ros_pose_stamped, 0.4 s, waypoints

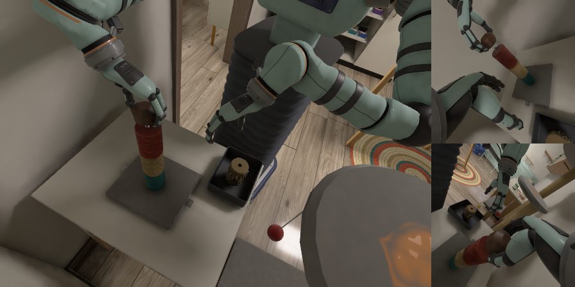R 575 -56 330, 0 0 -100, -23 97 0, 45, tips 13 10 104, 18 68 105, 3 67 106. L 449 68 272, 0 0 -100, -92 40 0, 72, tips 13 4 104, 18 -81 105, 3 -81 105. Base. Camera 766 217 672, -54 -28 -79, -62 77 15
right_pose: {position: {x: 0.5747, y: -0.0565, z: 0.3297}, orientation: {x: 0.115, y: -0.993, z: 0.001, w: 0.000}}
right_gripper: {position: 0.0446}
right_thumb: {thumb_x: 0.0133, thumb_y: 0.0102, thumb_z: 0.1044}
right_index: {index_x: 0.0180, index_y: 0.0678, index_z: 0.1050}
right_middle: {middle_x: 0.0034, middle_y: 0.0670, middle_z: 0.1055}
left_pose: {position: {x: 0.4485, y: 0.0678, z: 0.2723}, orientation: {x: 0.546, y: -0.838, z: 0.000, w: 0.000}}
left_gripper: {position: 0.0724}
left_thumb: {thumb_x: 0.0127, thumb_y: 0.0036, thumb_z: 0.1045}
left_index: {index_x: 0.0180, index_y: -0.0815, index_z: 0.1052}
left_middle: {middle_x: 0.0031, middle_y: -0.0814, middle_z: 0.1055}
base: {forward: 0.0000, left: 0.0000, turn_left: 0.000}

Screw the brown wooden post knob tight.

right_pose: {position: {x: 0.5747, y: -0.0560, z: 0.3225}, orientation: {x: 0.116, y: -0.993, z: 0.002, w: 0.000}}
right_gripper: {position: 0.0294}
right_thumb: {thumb_x: 0.0138, thumb_y: 0.0242, thumb_z: 0.1025}
right_index: {index_x: 0.0175, index_y: 0.0588, index_z: 0.1039}
right_middle: {middle_x: 0.0041, middle_y: 0.0630, middle_z: 0.1054}
left_pose: {position: {x: 0.4485, y: 0.0680, z: 0.2723}, orientation: {x: 0.546, y: -0.838, z: 0.000, w: 0.001}}
left_gripper: {position: 0.0725}
left_thumb: {thumb_x: 0.0131, thumb_y: 0.0036, thumb_z: 0.1045}
left_index: {index_x: 0.0180, index_y: -0.0816, index_z: 0.1052}
left_middle: {middle_x: 0.0031, middle_y: -0.0816, middle_z: 0.1055}
base: {forward: 0.0001, left: -0.0001, turn_left: 0.000}
